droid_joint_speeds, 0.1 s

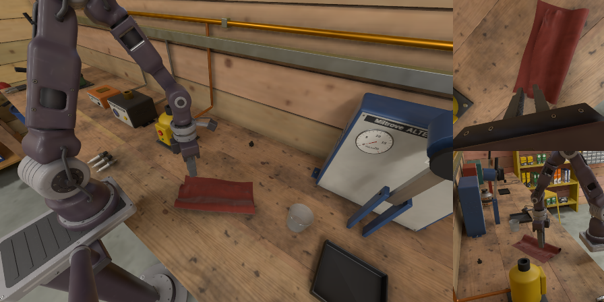R joints -14 28 -23 130 20 28 1, 377 -69 85, -4 -2 -100, -44 -90 4, 22. Camera 172 -406 531, 55 48 -69, 66 -75 0

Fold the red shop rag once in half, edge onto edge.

[0.01, -0.17, 0.17, 0.28, 0.01, -0.23, -0.30, 0.80]
